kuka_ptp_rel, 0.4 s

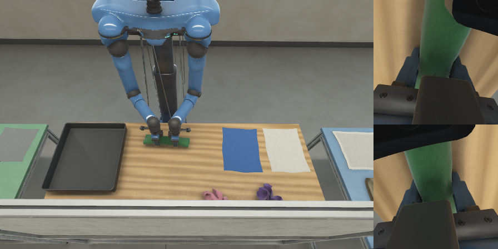R joints -33 -3 107 0 -105 -57, 364 -34 27, 0 0 -100, 100 0 0, 51. L joints -23 -6 111 0 -105 -68, 369 94 26, -1 0 -100, -100 1 1, 51. Torso joints 756. Base. Camera 1030 167 1278, -54 0 -84, -1 100 1

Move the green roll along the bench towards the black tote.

R: PTP_REL {A1 -0.29, A2 0.28, A3 -0.23, A4 -0.09, A5 -0.12, A6 0.27}
R: GRIP(45.8)
L: PTP_REL {A1 0.40, A2 -0.09, A3 0.10, A4 0.20, A5 0.05, A6 -0.33}
L: GRIP(47.9)
SET_base({forward 5.0, left -13.4, turn_left -0.10})
